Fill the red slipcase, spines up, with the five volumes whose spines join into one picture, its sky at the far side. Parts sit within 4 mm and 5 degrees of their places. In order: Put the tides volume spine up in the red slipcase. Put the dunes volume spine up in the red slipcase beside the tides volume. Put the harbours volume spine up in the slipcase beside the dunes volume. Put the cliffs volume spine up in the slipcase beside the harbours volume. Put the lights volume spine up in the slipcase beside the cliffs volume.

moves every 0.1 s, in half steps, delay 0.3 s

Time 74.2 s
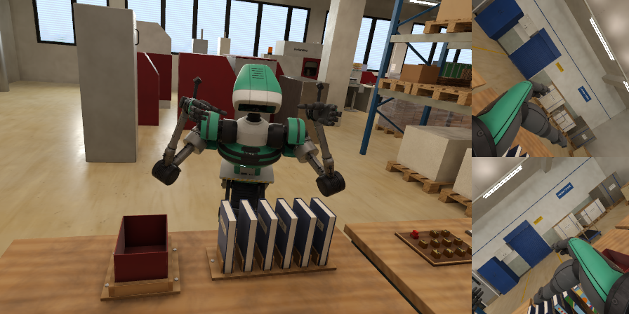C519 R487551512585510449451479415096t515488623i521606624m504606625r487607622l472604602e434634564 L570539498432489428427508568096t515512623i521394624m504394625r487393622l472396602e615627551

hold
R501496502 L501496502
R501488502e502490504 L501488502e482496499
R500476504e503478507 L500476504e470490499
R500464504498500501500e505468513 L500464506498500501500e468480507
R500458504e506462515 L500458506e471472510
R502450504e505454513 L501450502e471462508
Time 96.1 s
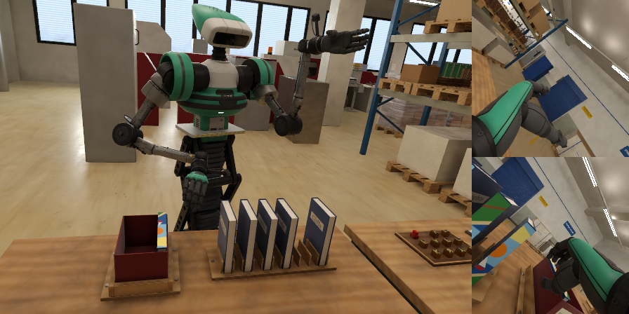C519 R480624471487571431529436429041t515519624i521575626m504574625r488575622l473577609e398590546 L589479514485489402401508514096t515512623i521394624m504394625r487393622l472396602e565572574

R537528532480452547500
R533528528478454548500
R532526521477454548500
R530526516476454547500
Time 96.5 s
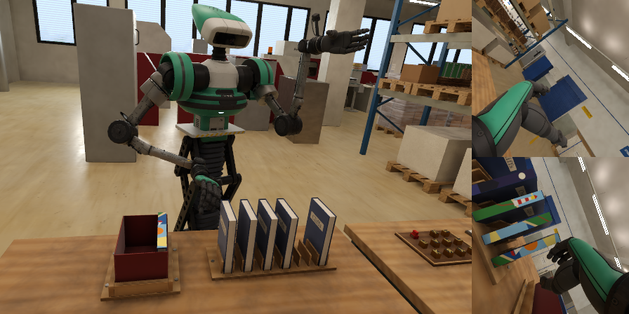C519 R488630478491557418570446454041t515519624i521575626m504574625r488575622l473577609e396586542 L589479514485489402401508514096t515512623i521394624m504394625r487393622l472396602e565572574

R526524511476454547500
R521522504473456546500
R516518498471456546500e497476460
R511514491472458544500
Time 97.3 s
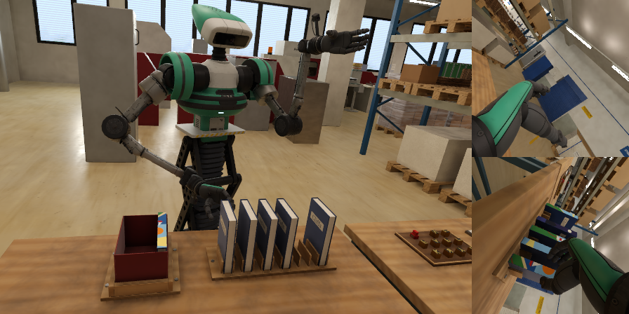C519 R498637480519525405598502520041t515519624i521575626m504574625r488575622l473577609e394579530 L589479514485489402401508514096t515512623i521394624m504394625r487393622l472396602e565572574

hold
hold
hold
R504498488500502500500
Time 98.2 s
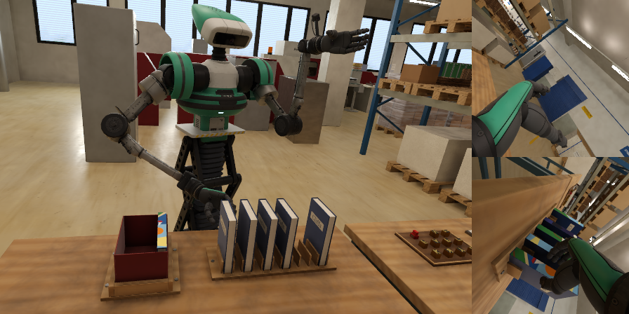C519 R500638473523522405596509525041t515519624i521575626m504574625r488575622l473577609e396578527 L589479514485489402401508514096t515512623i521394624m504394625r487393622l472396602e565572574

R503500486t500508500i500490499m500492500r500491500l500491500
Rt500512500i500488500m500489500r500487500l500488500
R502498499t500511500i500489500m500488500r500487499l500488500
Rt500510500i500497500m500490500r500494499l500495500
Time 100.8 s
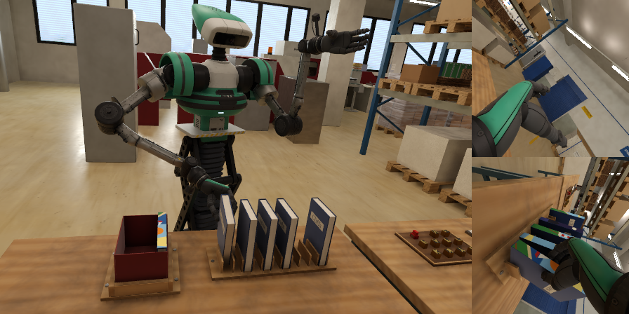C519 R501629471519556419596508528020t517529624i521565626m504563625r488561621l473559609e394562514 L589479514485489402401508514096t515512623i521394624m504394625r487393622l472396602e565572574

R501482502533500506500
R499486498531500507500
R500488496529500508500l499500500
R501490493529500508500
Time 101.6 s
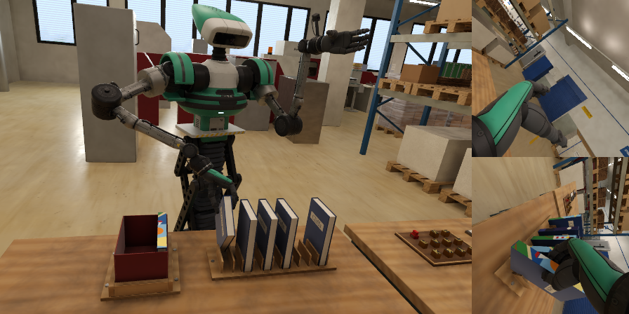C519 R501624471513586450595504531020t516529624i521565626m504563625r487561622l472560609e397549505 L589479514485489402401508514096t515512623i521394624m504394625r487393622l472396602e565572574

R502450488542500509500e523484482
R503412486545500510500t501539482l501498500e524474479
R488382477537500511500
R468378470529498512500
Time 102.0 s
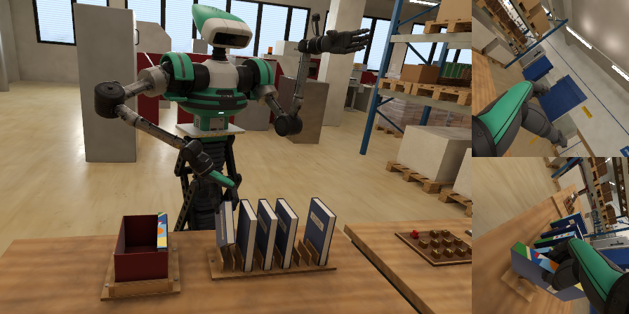C519 R501622470508595471595502531020t516529624i521565626m504563625r487562622l472560609e402547501 L589479514485489402401508514096t515512623i521394624m504394625r487393622l472396602e565572574

R434396449525494514500
R406422435525492514500
R385450426522494512500
R377466427518496508500
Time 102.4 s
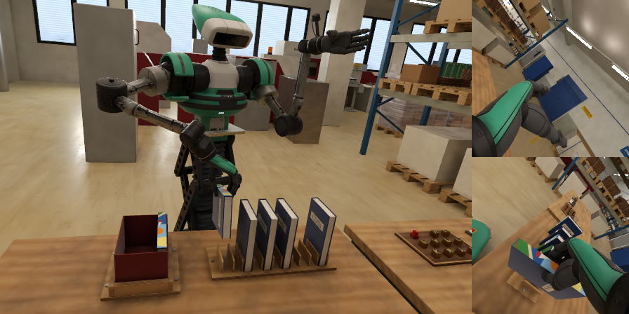C519 R496600466501600495594500533020t516529624i521565626m504563625r487562622l472560609e403541499 L589479514485489402401508514096t515512623i521394624m504394625r487393622l472396602e565572574

R371480432514498503500
R369488439508502499500e487490505
R378500450502506495500e477488514
R392508462494508492500l499498500
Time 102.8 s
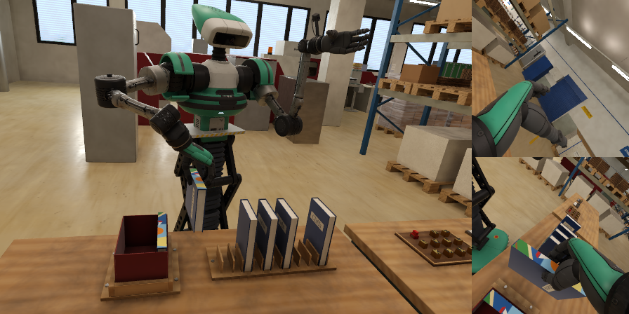C519 R470591450495599511592500538020t516529624i521565626m504563625r487561622l473560609e403539499 L589479514485489402401508514096t515512623i521394624m504394625r487393622l472396602e565572574

R424516477492508490500
R453514487493506492500
R481508495497504497500
Rl501500500
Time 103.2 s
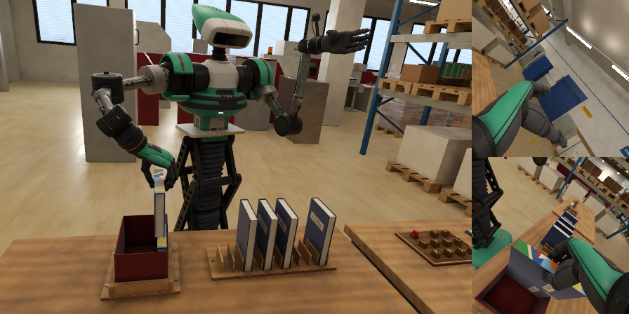C519 R449592442501599510594495534020t516529624i521564626m504563625r487561622l472559609e397538502 L589479514485489402401508514096t515512623i521394624m504394625r487393622l472396602e565572574

hold
R501496502
Rt500539481l500498499
hold
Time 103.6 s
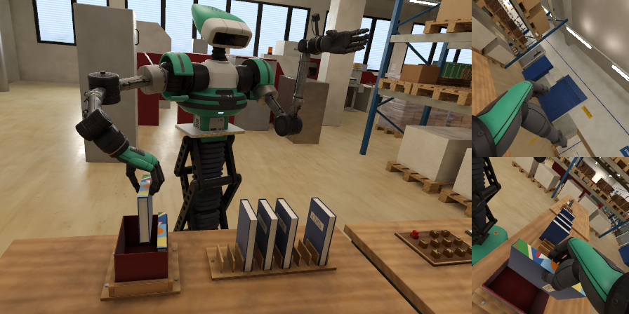C519 R446594441504600508594494532020t515529624i521564626m503563625r487561622l472560610e396538503 L589479514485489402401508514096t515512623i521394624m504394625r487393622l472396602e565572574

hold
R501496502
hold
hold
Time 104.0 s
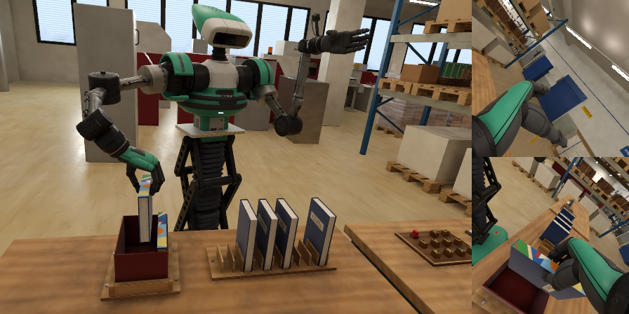C519 R446594441504600508594494532020t515529624i521564626m503563625r487561622l472560609e396538503 L589479514485489402401508514096t515512623i521394624m504394625r487393622l472396602e565572574

hold
R500504506503500503500
R504512509505498507500
R506522508504498505500
R504524505
R503524507
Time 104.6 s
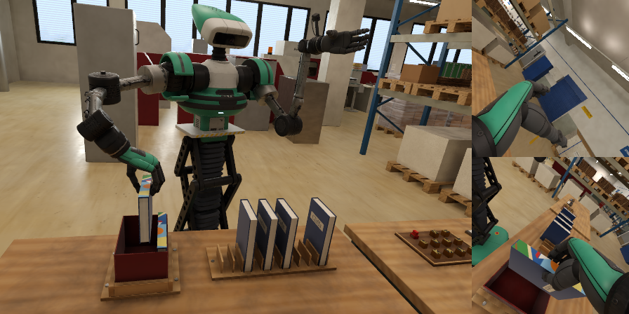C519 R446596442501599511594496533020t515529624i521564626m503563625r487561622l472560609e397539503 L589479514485489402401508514096t515512623i521394624m504394625r487393622l472396602e565572574

R505518513
R509512516
R512508513503500501500
R511516506504500500500
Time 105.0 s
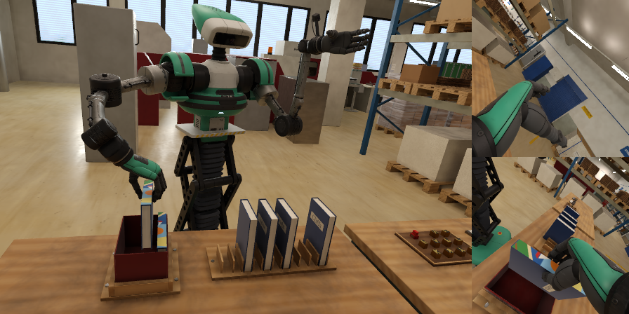C519 R447601444501599511594496533020t515529624i521564626m503563625r487561622l472560609e397540503 L589479514485489402401508514096t515512623i521394624m504394625r487393622l472396602e565572574

R509530501504500498500
R507548495507500497500
R504560490509500496500
R504566488510500494500
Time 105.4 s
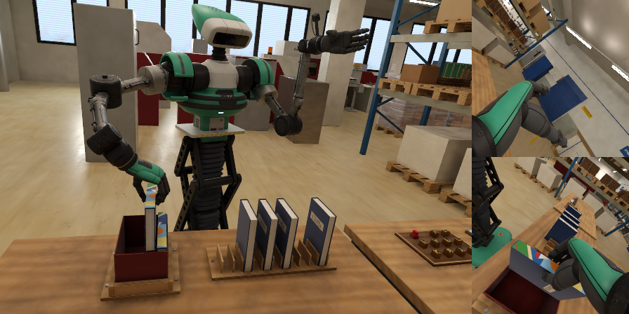C519 R449607445501599514594494533020t515529624i521564626m503563625r487561622l472560609e398542502 L589479514485489402401508514096t515512623i521394624m504394625r487393622l472396602e565572574

R503564490508500493500
R502550495
R500534500
R500514500
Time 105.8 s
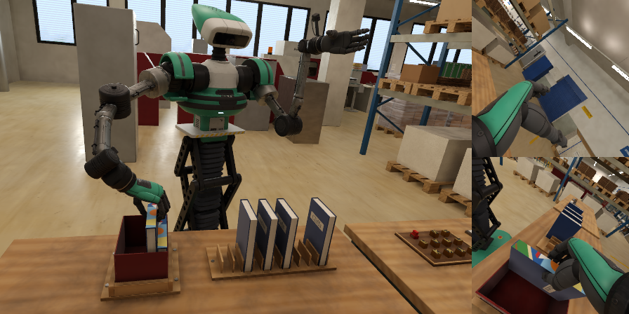C519 R449620443505598520594488532020t515529624i521564626m503563625r487561622l472560609e409550498 L589479514485489402401508514096t515512623i521394624m504394625r487393622l472396602e565572574

hold
hold
hold
R500496500t499521493i500487496m501494498r500498500l500499500
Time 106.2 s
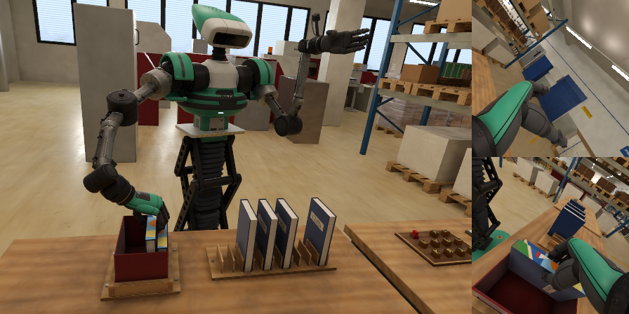C519 R449624443505598520594489532020t515529624i521564626m503563625r487561622l472560609e413552498 L589479514485489402401508514096t515512623i521394624m504394625r487393622l472396602e565572574

Rt499500500i500499500m500499500r500499500l501500500
Rt500499500i500501500m500501500r500501500l500501500
Rt500499500i500502500m500502500r500502500l500502500
Rt500500499i500502500m500503500r500503500l499503500
Rt500494500i500506500m500507500r500509500l500509500
Rt500495500l500509500
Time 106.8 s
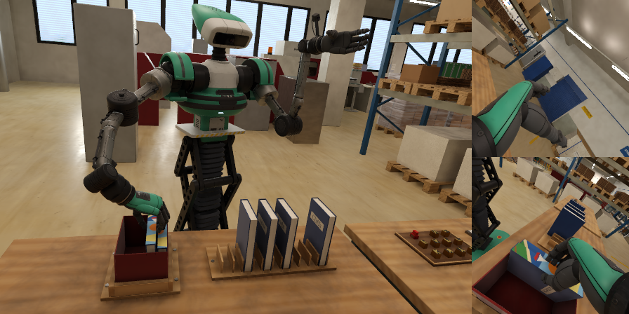C519 R450623442505598520594488532023t515527624i521566626m504564625r487562622l472561609e413552498 L589479514485489402401508514096t515512623i521394624m504394625r487393622l472396602e565572574

Rl501509500
hold
R500500500
Ri500499500
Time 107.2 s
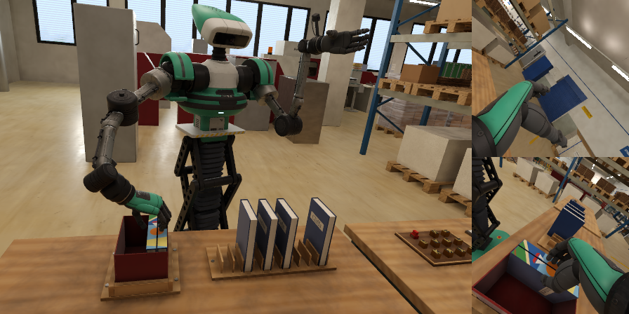C519 R449624442505598520594488532034t515522624i521571626m504571625r487571622l472572609e413552498 L589479514485489402401508514096t515512623i521394624m504394625r487393622l472396602e565572574

R500500500t500501500
hold
R500500500
R500490500t500496500i500504500m500504500r500504499l500504500
R500472500t500496500
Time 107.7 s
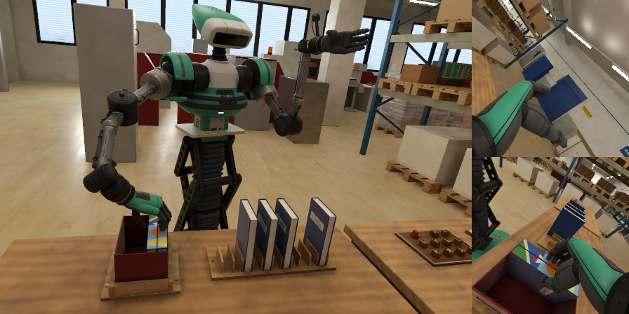C519 R449624442505598520594488532033t515523624i521571626m504571625r487571622l473573609e413552498 L589479514485489402401508514096t515512623i521394624m504394625r487393622l472396602e565572574

R506448504497498499500e466468505
R520428511492496501500
R540436523481492501500
R565470538468488502500
R585506554458486502500
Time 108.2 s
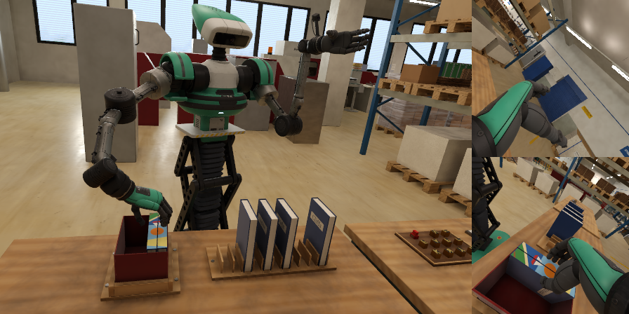C519 R450617443505598519594489533041t515519624i521574626m504575625r487575621l473577609e406547499 L589479514485489402401508514096t515512623i521394624m504394625r487393622l472396602e565572574

R596528565450486499500
R599540572445486492500
R598548576444486484500
R593550579445486477500
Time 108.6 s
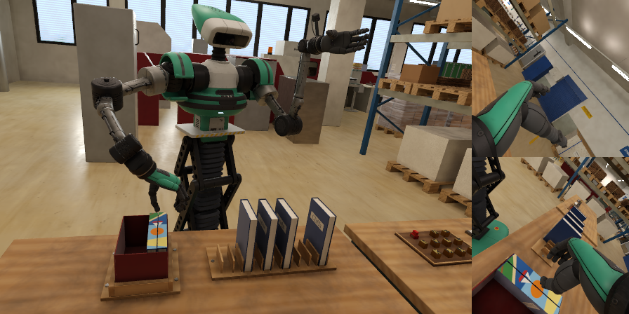C519 R464612450502600494591501542041t515519624i521575626m504575625r487575621l473577609e395542505 L589479514485489402401508514096t515512623i521394624m504394625r487393622l472396602e565572574

R586552577447486470500e491510510
R578550574451484466500
R572544570460482465500
R566542566467480468500
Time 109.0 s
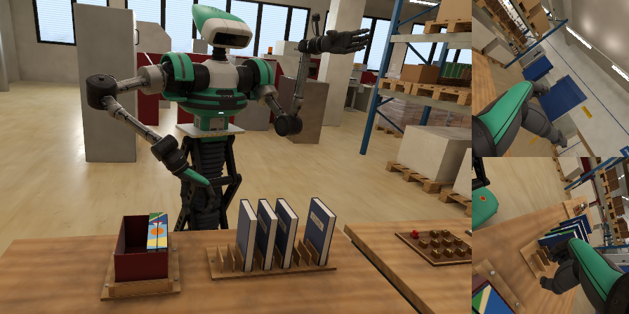C519 R486623465517587453587509549041t515519624i521575626m504575625r487575621l473577609e391543508 L589479514485489402401508514096t515512623i521394624m504394625r487393622l472396602e565572574

R563538563471480471500
R555532555475484476500
R543526543480490482500
R539520532481498484500
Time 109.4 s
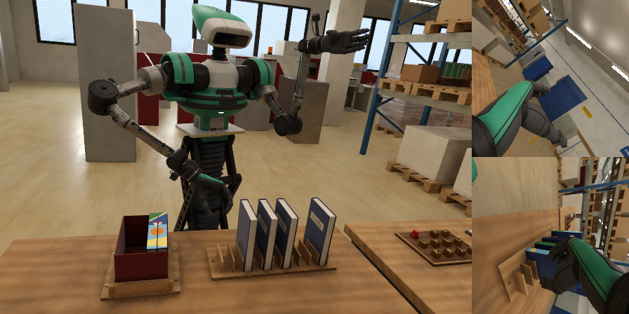C519 R500630476539568438582504557041t515519624i521575626m504575625r487575621l473577609e393553510 L589479514485489402401508514096t515512623i521394624m504394625r487393622l472396602e565572574

R536516524479508487500
R531516518478520489500
R525514507477532492500
R519514499476538495500
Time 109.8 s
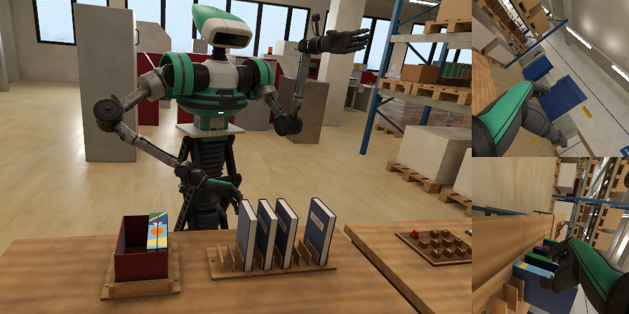C519 R510634485551552432579503561041t515519624i521575626m504575625r487575621l473577609e394573522 L589479514485489402401508514096t515512623i521394624m504394625r487393622l472396602e565572574

R513512490480542498500
R511510485484538502500
R510508481491526504500
R510506481496512502500
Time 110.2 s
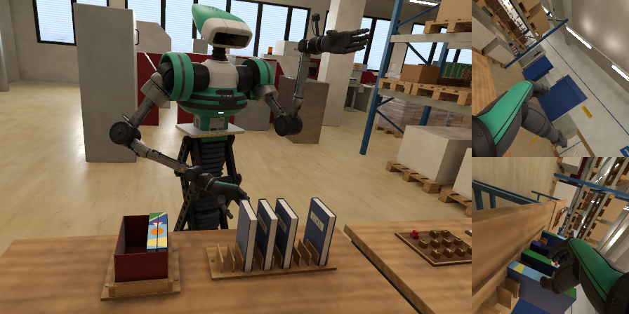C519 R514637485533537413592506538041t515519624i521575626m504575625r487575621l473577609e405595555 L589479514485489402401508514096t515512623i521394624m504394625r487393622l472396602e565572574

hold
hold
hold
hold
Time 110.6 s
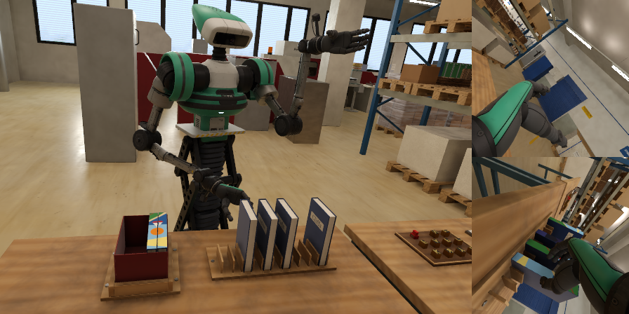C519 R515638481522534408596509526041t515519624i521575626m504575625r487575621l473577609e414600565 L589479514485489402401508514096t515512623i521394624m504394625r487393622l472396602e565572574

hold
hold
R502498499
R502498499
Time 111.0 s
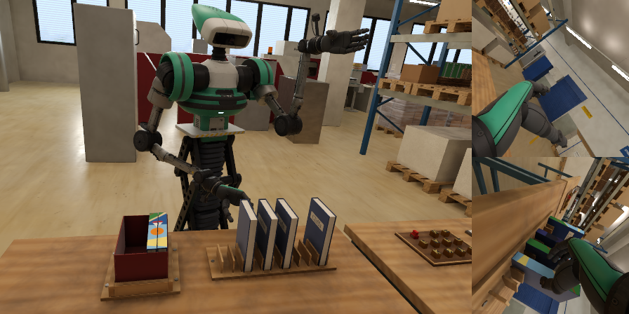C519 R515638481522534408596509527041t515519624i521575626m504575625r487575621l473577609e414600565 L589479514485489402401508514096t515512623i521394624m504394625r487393622l472396602e565572574

R502498499
hold
hold
R502500488500502500500
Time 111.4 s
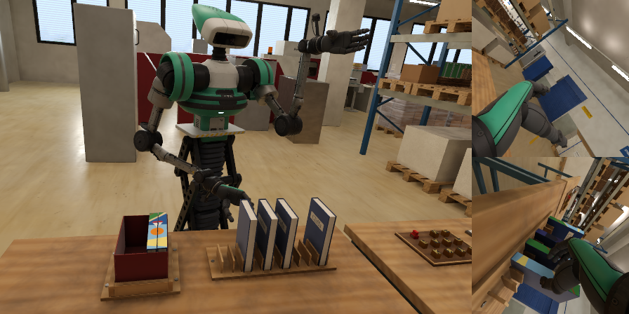C519 R515638481522534408596509527041t515519624i521575626m504575625r487575621l473577609e415600565 L589479514485489402401508514096t515512623i521394624m504394625r487393622l472396602e565572574

R503500475
R507500465
R507502460
R507500465
R505500474t500504500i500496500m500497500r500498500l500498500
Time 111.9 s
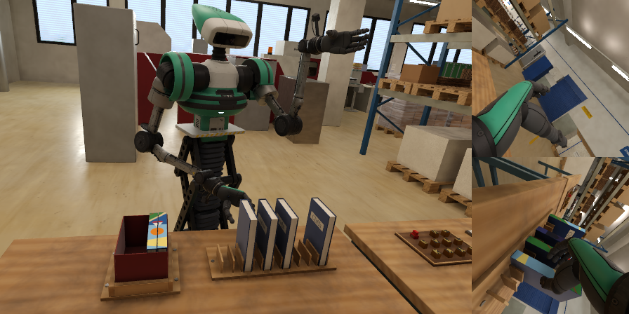C519 R516638477521533408596509526041t515519624i521575626m504575625r487575621l473577609e416600562 L589479514485489402401508514096t515512623i521394624m504394625r487393622l472396602e565572574

R502500488t500509500i500490500m500492500r500492500l500492500
R500498496t500513500i500486500m500488500r500489500l500489500
Rt500511500i500487499m500488500r500489500l500489500
Rt500506500i500497499m500495500r500492500l500492500
